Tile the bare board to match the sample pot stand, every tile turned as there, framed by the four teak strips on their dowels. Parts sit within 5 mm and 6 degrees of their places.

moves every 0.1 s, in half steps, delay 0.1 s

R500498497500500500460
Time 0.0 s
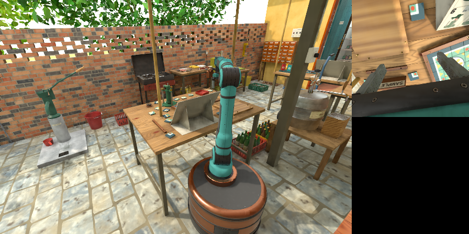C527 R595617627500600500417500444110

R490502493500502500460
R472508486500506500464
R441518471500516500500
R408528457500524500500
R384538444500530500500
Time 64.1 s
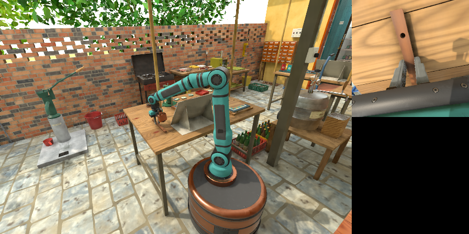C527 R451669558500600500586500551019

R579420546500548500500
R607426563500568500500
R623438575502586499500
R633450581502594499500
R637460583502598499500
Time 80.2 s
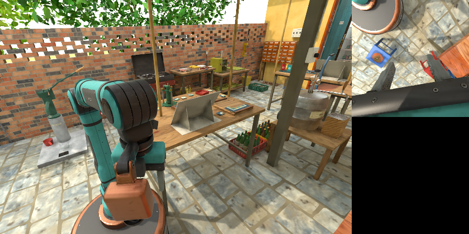C527 R475588323499600501600501498068

B530522491
B533524490
B536526488
B538528487
B541530487
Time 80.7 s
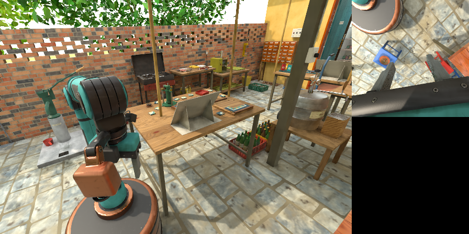C527 R456588335499600501600501494068

B543532487
B546533486
B548534485
B550536484
B552538483
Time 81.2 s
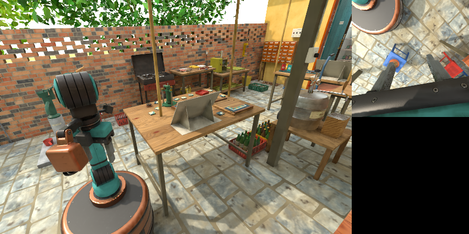C527 R431588354500600501599501489068

B554539482
B555540482
B556541482
B558542482
B560543481
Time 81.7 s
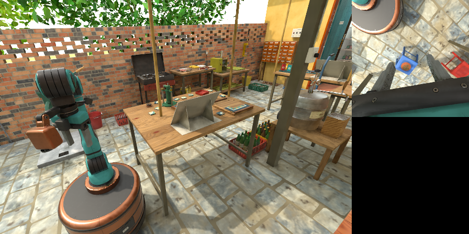C527 R402588377500600501598501482068

B561544481
B562544480
B563545480
B563545480
B564546480
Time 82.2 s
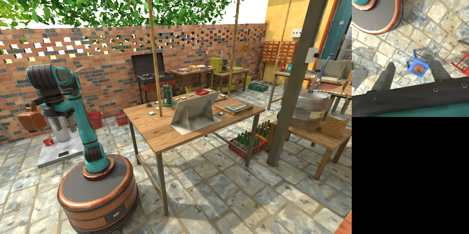C527 R372588405500600501597500475068

B564546479
B564547479
B564546479
B565546480
B565546480
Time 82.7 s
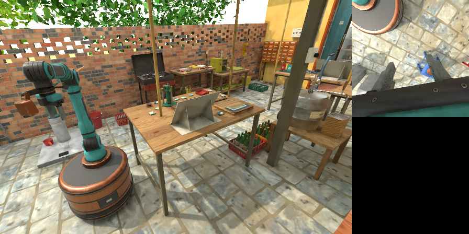C527 R342588437500600501595500468068

B564546480
B563546480
B562545480
B562544480
B561543480
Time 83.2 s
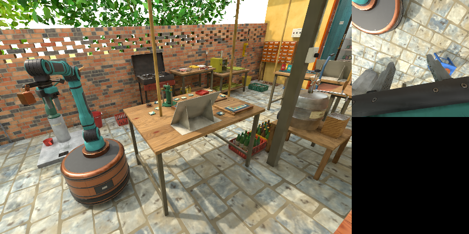C527 R316588470500600501592500461068

B559543481
B558542482
B557541482
B555540482
B553539483
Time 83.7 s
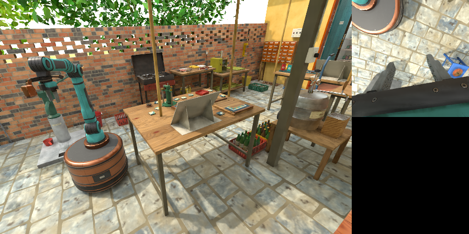C527 R295588502500600501589500455068

B552537484
B550536484
B547535485
B545533485
B543531486
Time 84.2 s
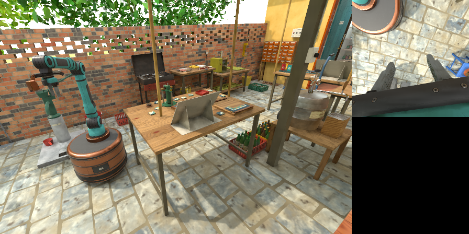C527 R278588530500600501586500450068

B541529487
B538528488
B535526489
B533524490
B530522490
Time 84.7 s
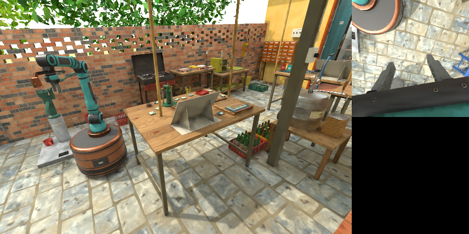C527 R266588552500600501584500446068

B527520491
B524518492
B522516493
B519514494
B515511495
